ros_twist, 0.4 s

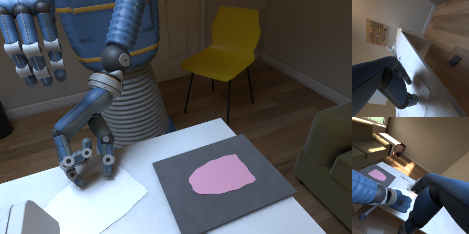R 691 -230 1061, 0 0 -100, 100 0 0, 154, tips 26 -17 196, 37 167 199, 7 168 200, -22 168 194. L 843 -226 793, 65 1 -76, -3 100 -2, 26, tips 29 -39 198, 28 -111 200, 10 -70 120, -18 -64 106. Camera 1330 -140 1285, -76 25 -60, 36 93 -7

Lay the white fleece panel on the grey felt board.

right_twist: {linear: {x: -0.001, y: -0.002, z: 0.001}, angular: {x: 0.00, y: 0.00, z: 0.00}}
right_gripper: {position: 0.154}
right_thumb: {thumb_x: 0.000, thumb_y: 0.000, thumb_z: 0.000}
right_index: {index_x: 0.000, index_y: 0.000, index_z: 0.000}
right_middle: {middle_x: 0.000, middle_y: 0.000, middle_z: 0.000}
right_ring: {ring_x: 0.000, ring_y: 0.000, ring_z: 0.000}
left_twist: {linear: {x: 0.108, y: 0.099, z: 0.052}, angular: {x: 0.00, y: -0.08, z: 0.05}}
left_gripper: {position: 0.026}
left_thumb: {thumb_x: -0.006, thumb_y: 0.000, thumb_z: -0.003}
left_index: {index_x: 0.000, index_y: 0.000, index_z: 0.000}
left_middle: {middle_x: 0.000, middle_y: 0.000, middle_z: 0.000}
left_ring: {ring_x: 0.000, ring_y: 0.000, ring_z: 0.000}
